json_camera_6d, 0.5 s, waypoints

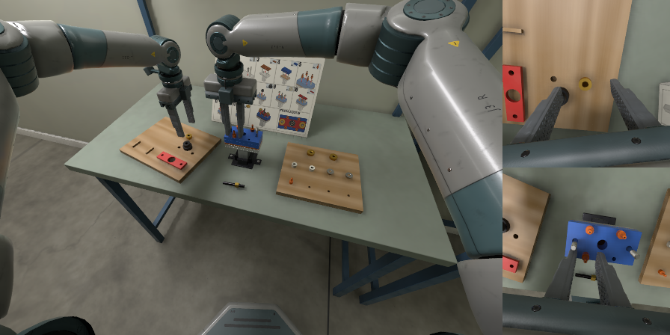R -53 -112 632, 0 65 76, 96 20 -17, 30. L -245 -155 760, 0 66 75, 26 -73 63, 76. Base. Head 2 49. Camera 1400, 0 -65 -76
{"right": {"position": [-0.053, -0.112, 0.632], "rotation": [0.263, -0.732, 0.628, 0.965, 0.198, -0.174], "gripper": 0.030}, "left": {"position": [-0.245, -0.155, 0.760], "rotation": [-0.964, -0.201, 0.172, 0.265, -0.728, 0.633], "gripper": 0.076}, "base": [0.000, 0.000, 0.000], "head": [0.033, 0.855]}

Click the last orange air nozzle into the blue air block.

{"right": {"position": [0.083, -0.066, 0.564], "rotation": [0.263, -0.733, 0.627, 0.965, 0.197, -0.174], "gripper": 0.030}, "left": {"position": [-0.245, -0.155, 0.760], "rotation": [-0.964, -0.202, 0.171, 0.265, -0.728, 0.633], "gripper": 0.076}, "base": [0.000, 0.000, 0.000], "head": [0.033, 0.855]}
